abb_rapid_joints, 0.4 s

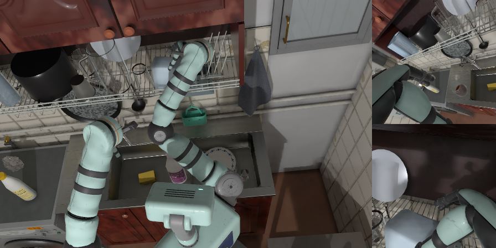R joints 129 13 71 86 -28 -130 44, 412 -412 1670, 55 33 -76, 58 -81 7, 81, tips 13 -10 103, 17 88 105, 3 90 105. L joints 164 37 -94 58 -103 132 -172, 280 -8 1706, 0 0 -100, -100 0 0, 81, tips 13 10 103, 18 -89 104, 3 -89 105. Torso joints 460. Camera -302 108 2485, 47 -33 -82, -72 -68 -14
T_ROB_R: MoveAbsJ [129.2,13.2,71.2,85.6,-28.3,-130.4,44.2], vmax, fine, tool0;
T_ROB_R: g_MoveTo 80.6;
T_ROB_R: Set_thumb [12.8,-10.5,103.2];
T_ROB_R: Set_index [17.2,88.0,104.6];
T_ROB_R: Set_middle [3.2,89.7,105.2];
T_ROB_L: MoveAbsJ [164.0,37.2,-94.1,57.8,-102.9,132.3,-172.4], vmax, fine, tool0;
T_ROB_L: g_MoveTo 80.6;
T_ROB_L: Set_thumb [12.7,10.3,103.3];
T_ROB_L: Set_index [17.8,-89.0,104.3];
T_ROB_L: Set_middle [3.4,-89.5,105.3];
Set_torso [459.8];

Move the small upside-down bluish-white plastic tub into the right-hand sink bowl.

T_ROB_R: MoveAbsJ [129.1,13.1,71.2,85.6,-28.3,-130.3,44.2], vmax, fine, tool0;
T_ROB_R: Set_thumb [12.9,-10.3,103.7];
T_ROB_R: Set_index [17.3,89.7,104.4];
T_ROB_R: Set_middle [3.1,89.8,105.2];
T_ROB_L: MoveAbsJ [163.8,37.2,-94.1,57.8,-102.9,132.2,-172.3], vmax, fine, tool0;
